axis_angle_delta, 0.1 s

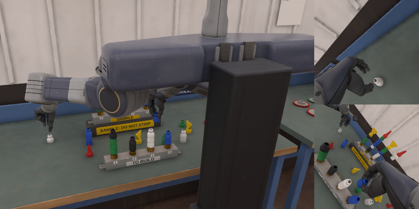R 435 -10 1056, 12 -7 -99, 94 33 9, 12, tips 14 30 124, 24 57 126, 6 58 125, -10 42 56, -22 41 51. L 708 424 932, 6 12 -99, -96 -25 -9, 37, tips 15 -21 124, 24 -73 125, 6 -73 125, -10 -40 66, -22 -39 60. Base. Camera -546 363 1555, 86 -33 -40, -35 -94 2

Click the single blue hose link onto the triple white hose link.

right position: -1.2 2.5 -1.1; rotation: 0.11 0.11 0.99 3.0; gripper: 0.0; thumb: 0.4 1.9 -0.6; index: -0.3 -1.2 -0.5; middle: 0.0 -0.8 -0.4; ring: 0.0 0.0 0.0; little: 0.1 -0.1 0.0
left position: 0.1 0.2 -0.9; rotation: 0.65 -0.74 -0.17 0.4; gripper: 3.8; thumb: 0.0 0.1 0.1; index: 0.0 0.0 0.0; middle: 0.0 0.0 0.1; ring: 0.0 0.0 0.0; little: 0.0 0.0 0.0
base: 0.0 0.0 0.0
